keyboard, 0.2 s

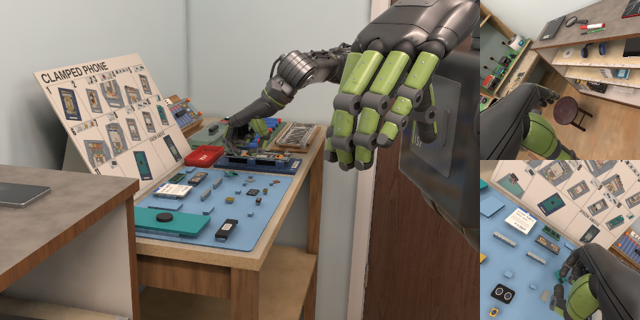R 14 325 1095, -1 100 -1, -94 0 34, 4, tips 17 33 106, 18 61 108, 6 44 74, -10 40 65, -22 39 58. L 127 110 428, 0 100 -1, 81 1 59, 96, tips 15 12 123, 21 -106 124, 4 -106 125, -13 -107 122, -28 -104 102. Base. Camera 388, 0 29 96, 100 -1 0

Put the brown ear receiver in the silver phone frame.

R> d11 s55 q1
